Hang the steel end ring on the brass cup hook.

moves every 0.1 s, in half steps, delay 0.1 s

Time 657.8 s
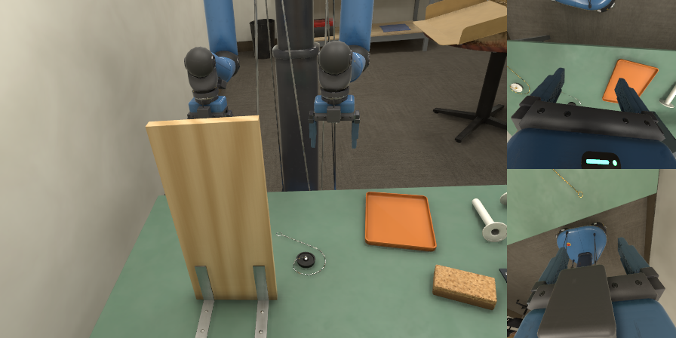C533 R459625481500600500402500521094e466591557 L540625462500600500598500479094e568591533

hold
R500504500 L500504500
R500518500e500518500 L500518500e500518500
R500536500e500536500 L500536500e500536500
R500546500e500544503 L500546500e501544501
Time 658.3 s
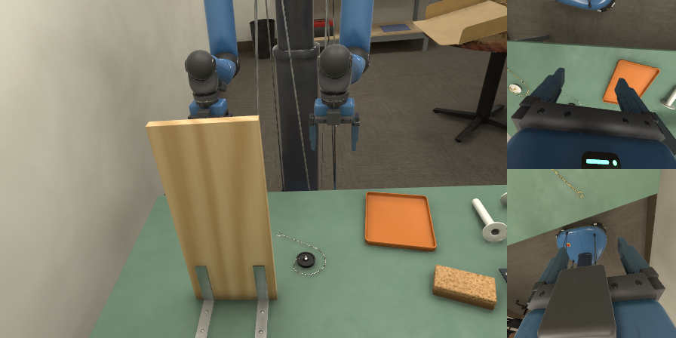C533 R459628481500600500402500521094e466593557 L540628462500600500598500479094e568592533

R500548500e500542503 L500548500e500542503
R500546500e500542503 L500546500e501542501
R500540500e500542500 L500540500e500542500
R500534500e500540497 L500534500e499540499
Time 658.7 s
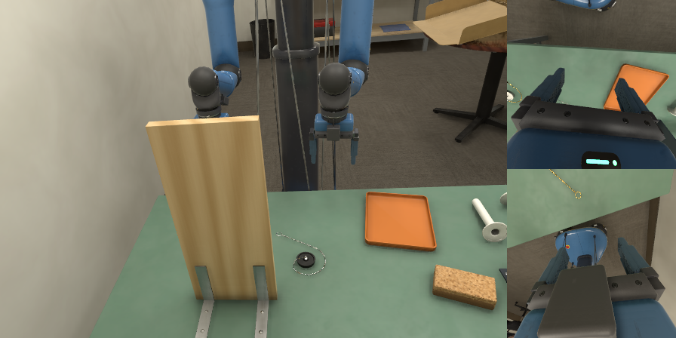C533 R459638481500600500402500521094e466602557 L540638462500600500598500479094e568602533

R500522500e500534497 L500522500e500534497
hold
hold
hold
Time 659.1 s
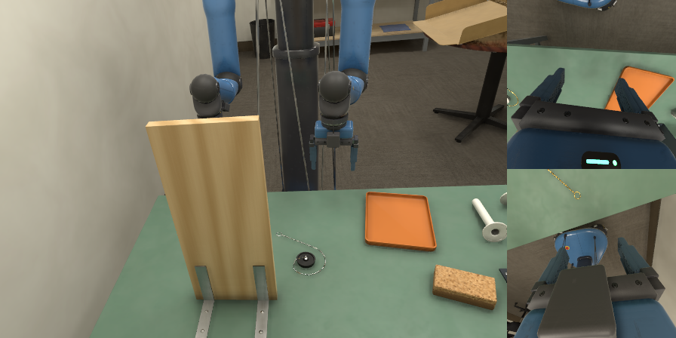C533 R459642481500600500402500521094e466609556 L540642462500600500598500479094e568609533

hold
hold
L493502493500496500460
L483506483500492500460
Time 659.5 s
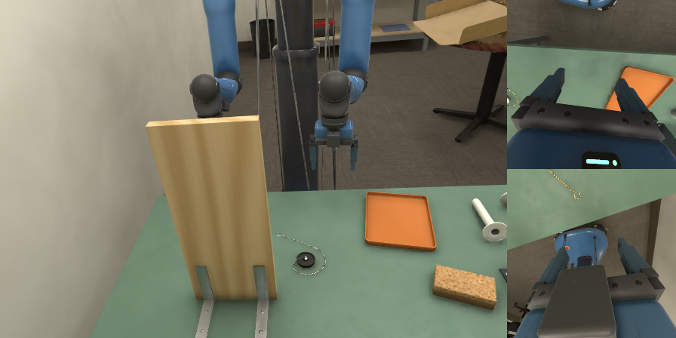C533 R459642481500600500402500521094e466609557 L540642462500600500598500480094e568608533

L468510467500486500460
L457514453500478500500
R500500500 L446518439500472500500
L439522431500466500460
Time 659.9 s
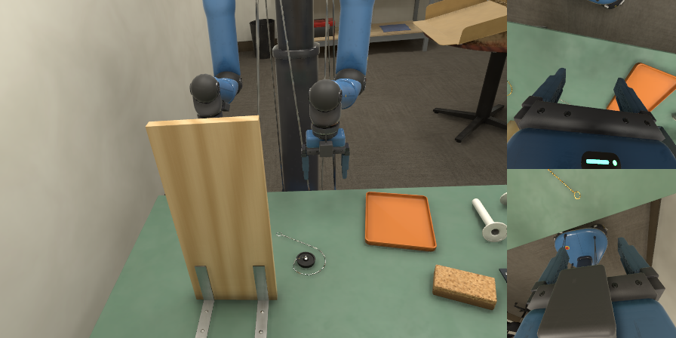C533 R459642481500600500402500521094e466609557 L532645454500600500600500493083e564607526

L439522434499464501460
L444520440499464501471
L448520444499464501500
L453520449499464501500
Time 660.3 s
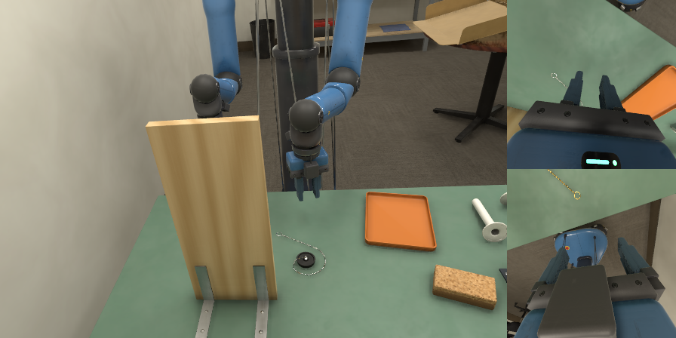C533 R459642481500600500402500521094e466609557 L519650440500600501598499520032e556601512

L458520454499464501500
L462520459499464501500
L465518464499464501500
L471518470499464501500
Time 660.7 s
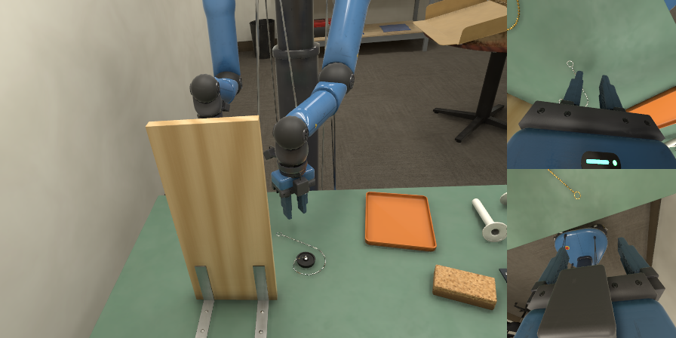C533 R459642481500600500402500521094e466609557 L510655430500600501589500546032e548594501

L478518474500464500500
L482518479500464500500
L485516484497464500500
L489516489497466500500
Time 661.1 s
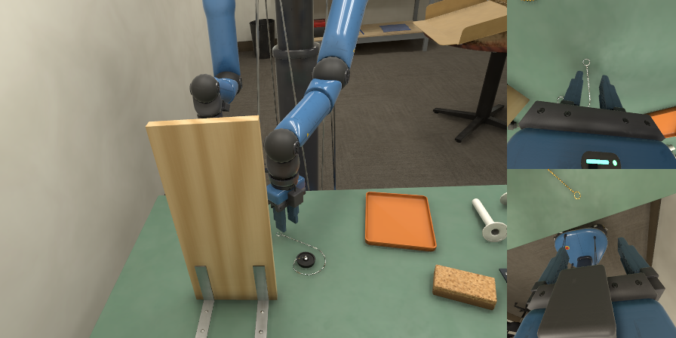C533 R459642481500600500402500521094e466609557 L505659425500600501572499569032e543588494

L494512494500472500500
L499508499500480500500
L499504499499488501500
hold
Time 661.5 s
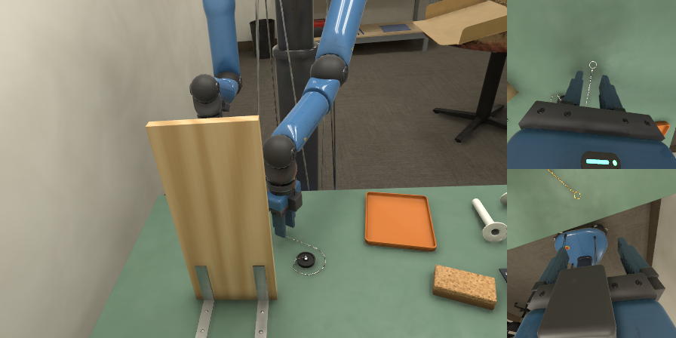C533 R459642481500600500402500521094e466609557 L503661423500600500558500581032e542585491

L500500500500500500500
hold
hold
L501508501500500500490
L501516501
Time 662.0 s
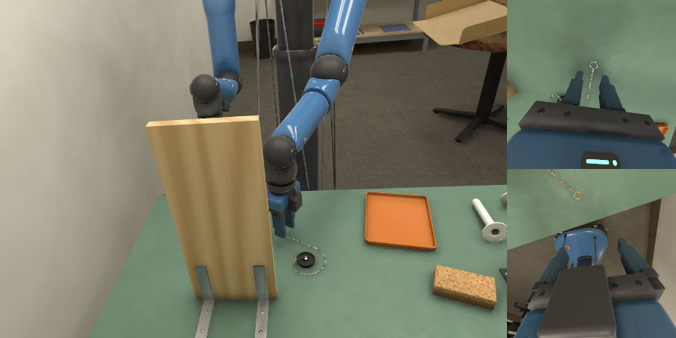C533 R459642481500600500402500521094e466609557 L503662423500600500557500582032e542585491

L500520500
L500520500
L501518501
L500512500
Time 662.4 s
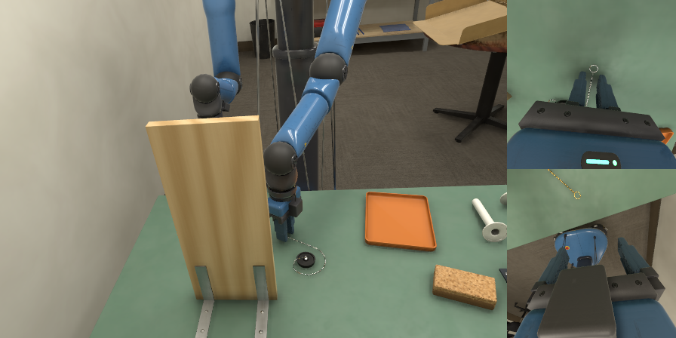C533 R459642481500600500402500521094e466609557 L503666423500600500557500582022e541584490

hold
L500502500
hold
hold
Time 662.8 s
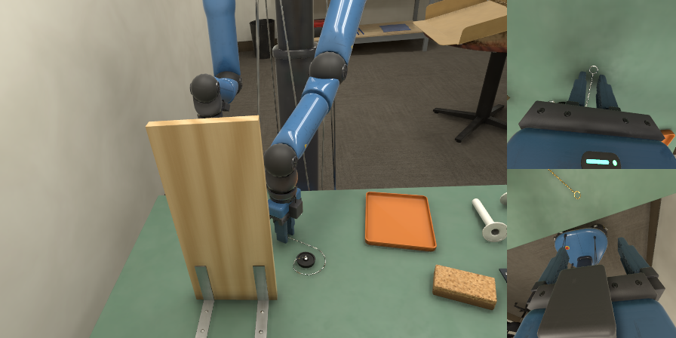C533 R459642481500600500402500521094e466609557 L503667423500600500557500582023e541583489

L500502500500500500477
hold
hold
hold
hold
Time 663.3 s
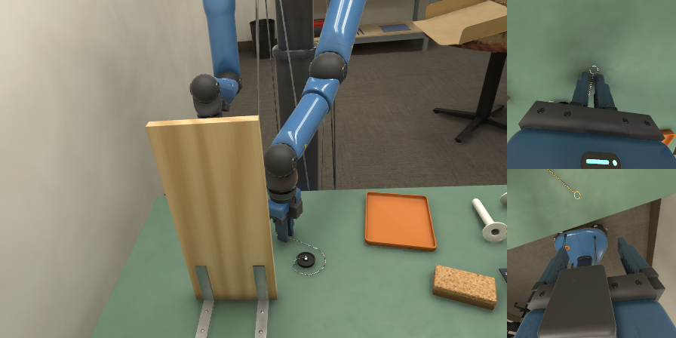C533 R459642481500600500402500521094e466609557 L503667423500600500557500582009e541583489

hold
hold
hold
L500490500
L501474499
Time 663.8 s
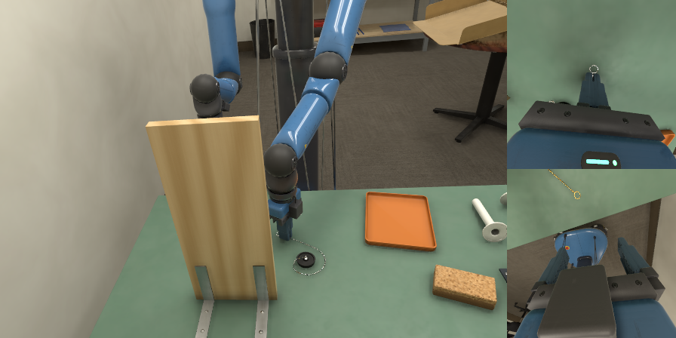C533 R459642481500600500402500521094e466609557 L503667423500600500557500582002e541583489

L503446494497500500500
L504424490494498500500
L507408485490496501500
L510402479487492501500
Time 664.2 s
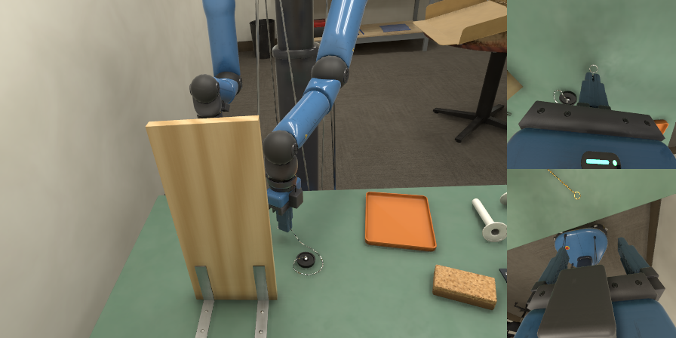C533 R459642481500600500402500521094e466609557 L504656422500600497557502582002e543587493

L512398469484490501500
L515400463482490501500
L515398461480488503500
L515398461480488503500
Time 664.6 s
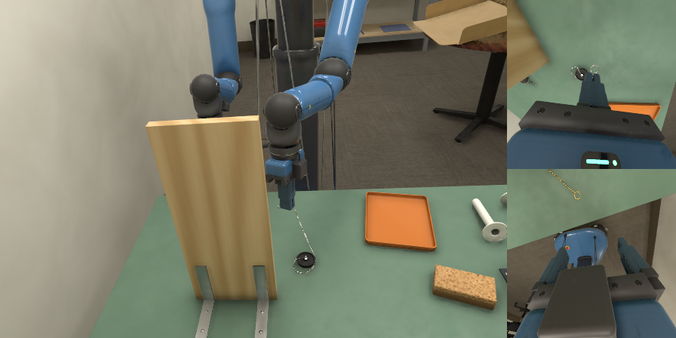C533 R459642481500600500402500521094e466609557 L506634416498599485551513585002e545588494

L513398465480488503500
L512398469482488504500
L510398473482488504500
L507400479482488504500
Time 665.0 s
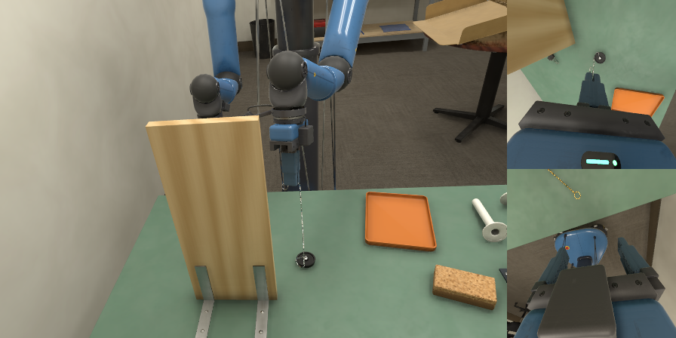C533 R459642481500600500402500521094e466609557 L509612408497596471543528586002e544586491

L500400486482490504500
L493398490480490505500
L487398490482490507500
L482400487482490507500
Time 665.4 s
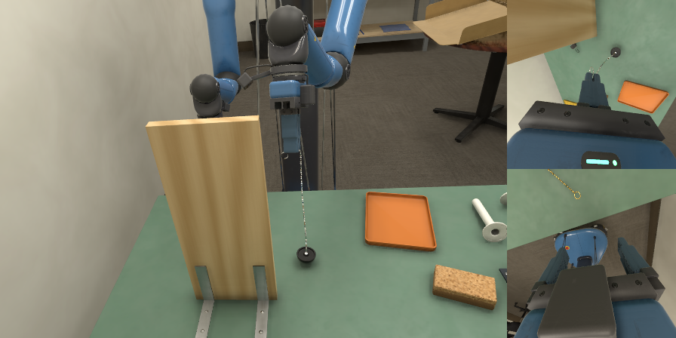C533 R459642481500600500402500521094e466609557 L509589404496590457534542584002e542582488

L475404483482488507500
L473418481484490507500
L471442478490490507500
L469466480493490507500
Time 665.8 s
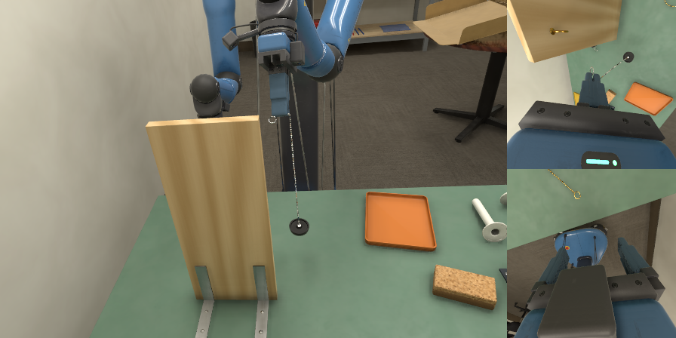C533 R459642481500600500402500521094e466609557 L504569401495584445525554580002e536575483

L469484480496490507500
L469494480499490507500
L471498478501492507500
L473498481501492507500
